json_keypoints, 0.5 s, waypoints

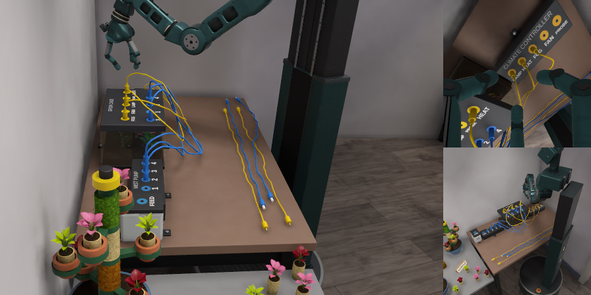R 420 -370 994, -26 0 -97, -95 16 25, 60, tips 0 -38 153, 33 19 153, -33 19 152. Base. Camera 954 1228 1529, -46 -77 -45, -88 47 8
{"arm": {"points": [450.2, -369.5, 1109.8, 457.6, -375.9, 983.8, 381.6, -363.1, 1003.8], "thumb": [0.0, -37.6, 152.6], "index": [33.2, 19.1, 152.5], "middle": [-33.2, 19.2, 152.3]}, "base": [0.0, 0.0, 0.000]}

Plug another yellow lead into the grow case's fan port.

{"arm": {"points": [442.7, -270.6, 1154.8, 464.7, -285.0, 1035.1, 415.3, -291.3, 1037.1], "thumb": [0.0, -23.5, 152.6], "index": [19.2, 11.4, 152.7], "middle": [-19.8, 11.7, 152.4]}}
